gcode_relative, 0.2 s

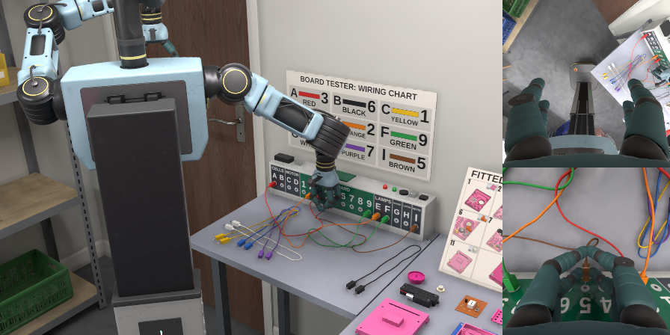R 309 -523 57, 0 1 -100, 73 69 1, 0, tips 19 -3 131, 19 6 132, -19 10 131, -19 -11 131. L 411 -32 530, 0 0 -100, 0 -100 0, 112, tips 19 66 131, 19 -66 131, -19 -66 131, -19 66 131. Base. Camera -1314 -152 936, 91 -8 -40, -11 -99 -5

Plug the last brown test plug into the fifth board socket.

T1 G91 G1 X1.6 Y-3.0 Z-0.1 A-0.4 B-0.1 C0.5 S0.0
